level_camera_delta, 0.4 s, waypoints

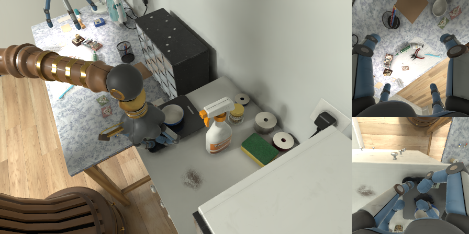R -157 632 362, 0 100 0, 25 0 97, 13, tips 0 2 178, 34 0 133, 0 35 132, -34 0 132. L -562 529 1030, 0 100 0, 48 0 -88, 195, tips 0 110 179, 110 0 179, 0 -110 179, -110 0 179. Camera 668, -10 80 59, 99 12 0

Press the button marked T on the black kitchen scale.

R500499501500500500503t500497502i500500500m500500500r500500500 L501501501
